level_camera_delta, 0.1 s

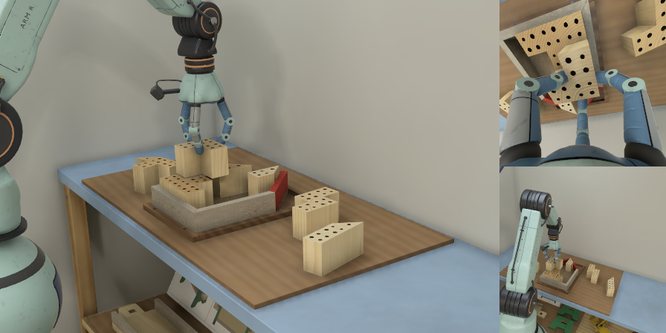R -111 436 1524, 0 100 -1, 23 1 97, 43, tips 0 -31 146, 25 14 146, -25 14 146. Base. Camera 576, -1 31 95, 100 4 0

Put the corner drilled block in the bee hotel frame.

R500504500499500500485t500516494i482488491m517489492 B500500500
